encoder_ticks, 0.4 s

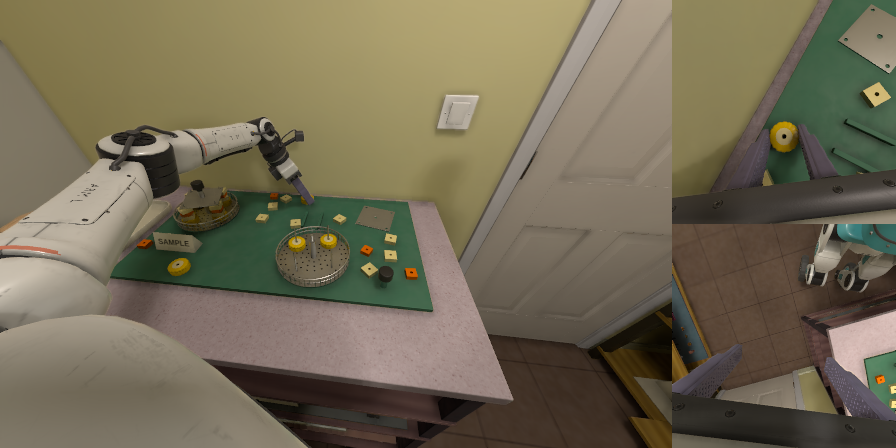R joints 148 52 -121 98 -55 103 -140, 399 -300 263, 0 0 -100, 0 100 0, 128. L joints 94 50 -106 43 -61 63 -44, 652 475 16, 38 -21 -90, -50 -87 0, 43. Torso joints 365. Base. Head 32 39. Camera 143 45 431, 66 41 -63, 52 -85 0
3726,2638,675,3159,1419,3222,459,128,3113,2619,843,2534,1349,2768,1551,43,365,0,0,2048,2407,2493

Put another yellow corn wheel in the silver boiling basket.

3727,2639,675,3160,1419,3222,459,128,3134,2631,842,2558,1340,2783,1557,38,365,0,0,2048,2406,2493
